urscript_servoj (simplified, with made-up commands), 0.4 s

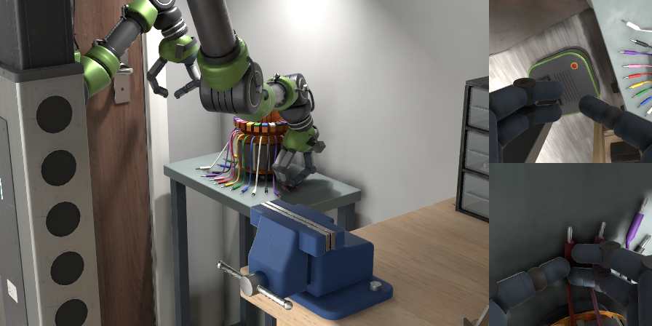R joints -33 24 59 -14 -60 -144, 534 65 3, -24 1 -97, -97 -3 24, 0, tips 0 -9 130, 12 10 131, -12 4 131. L joints 16 -15 140 21 -103 145, 334 273 209, -18 8 -98, 86 -47 -19, 13, tips 0 16 130, 12 -14 131, -12 -14 131. Torso joints 665. Base. Camera -619 -1354 672, 55 77 -32, 81 -59 -1
right: servoj([-0.5694, 0.4169, 1.0213, -0.2469, -1.0474, -2.5165])
right: rq_move(255)
right: set_thumb([0.000, -0.009, 0.130])
right: set_index([0.012, 0.010, 0.131])
right: set_middle([-0.012, 0.004, 0.131])
left: servoj([0.2796, -0.2643, 2.4503, 0.3630, -1.8009, 2.5241])
left: rq_move(228)
left: set_thumb([0.000, 0.016, 0.130])
left: set_index([0.012, -0.014, 0.131])
left: set_middle([-0.012, -0.014, 0.131])
set_torso([0.665])
set_base([0.000, 0.000, 0.0000])

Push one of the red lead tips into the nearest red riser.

right: servoj([-0.5692, 0.4174, 1.0182, -0.2474, -1.0453, -2.5158])
right: set_thumb([0.000, -0.004, 0.128])
right: set_index([0.012, 0.005, 0.129])
right: set_middle([-0.012, 0.003, 0.130])
left: set_index([0.012, -0.015, 0.131])
left: set_middle([-0.012, -0.015, 0.131])
set_base([0.000, 0.000, 0.0001])
